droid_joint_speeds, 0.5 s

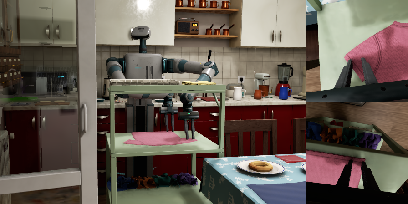R joints 69 -1 -102 105 -132 92 -70, 475 127 817, 34 0 -94, 0 100 0, 28. L joints 90 28 -122 86 -111 49 -108, 731 194 817, 34 0 -94, 0 -100 0, 29. Torso joints 749. Base. Camera 2793 -467 1301, -97 20 -12, 20 98 1

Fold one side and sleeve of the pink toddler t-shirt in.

[0.00, 0.00, 0.00, -0.01, 0.01, 0.00, 0.00, 0.84, 0.00, 0.00, 0.00, -0.01, 0.00, 0.00, -0.01, 0.82, 0.000, 0.000, 0.000, 0.000]
